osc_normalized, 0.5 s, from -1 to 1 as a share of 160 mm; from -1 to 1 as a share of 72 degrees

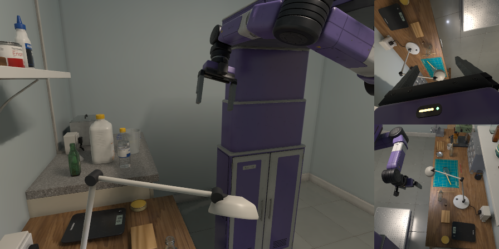R 55 -460 499, 35 -25 -90, 5 97 -25, 110. Camera 731 -765 589, -93 28 -22, 29 96 0

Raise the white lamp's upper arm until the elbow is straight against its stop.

[0.347, -0.467, -0.292, -0.172, -0.229, -0.001, -1.00]
